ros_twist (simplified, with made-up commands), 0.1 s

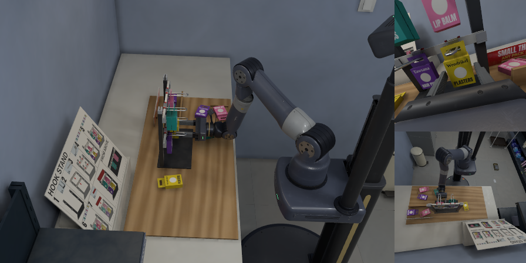R 576 -271 82, 100 0 0, 0 -100 0, 66. Base. Camera 498 1147 1277, 0 -76 -65, -100 -2 3

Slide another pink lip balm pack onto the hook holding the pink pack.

twist: {linear: {x: -0.119, y: -0.008, z: 0.002}, angular: {x: -0.12, y: 0.14, z: 0.09}}
gripper: {position: 0.070}
cmd_vel: {linear: {x: 0.000, y: 0.000}, angular: {z: 0.00}}
